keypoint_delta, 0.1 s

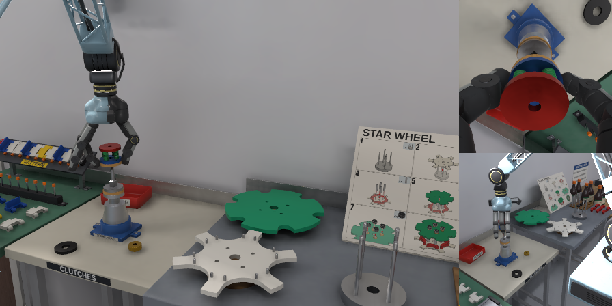R -326 371 1146, 0 100 -1, -95 0 -31, 51, tips 0 -39 176, 30 98 175, 0 36 178, -30 100 174. Base. Camera 595, 0 29 96, 100 -1 0

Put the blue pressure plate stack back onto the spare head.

R500521501486501494514500503t500514497i500500500m500479494r500500500 B500500500
